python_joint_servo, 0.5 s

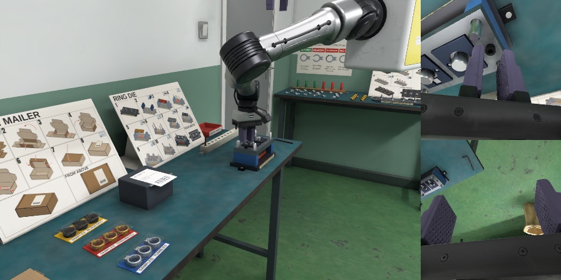R joints 123 25 -108 69 119 -98 42, 598 -170 1393, 0 0 -100, 0 -100 0, 94. L joints 39 73 -77 125 56 -70 -144, 320 347 914, 0 0 -100, 35 94 0, 19. Torso joints 463. Base. Camera -418 1217 1271, 69 -65 -31, -68 -73 0
right.servo_j([2.151, 0.428, -1.884, 1.205, 2.077, -1.711, 0.729])
right.gripper.move(0.094)
left.servo_j([0.676, 1.267, -1.341, 2.182, 0.973, -1.221, -2.509])
left.gripper.move(0.019)
torso.move(0.463)
base.move(0.000, 0.000, 0.000)

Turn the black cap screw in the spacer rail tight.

right.servo_j([2.152, 0.426, -1.884, 1.201, 2.078, -1.713, 0.728])
left.servo_j([0.612, 1.265, -1.258, 2.190, 0.977, -1.250, -1.375])
torso.move(0.461)
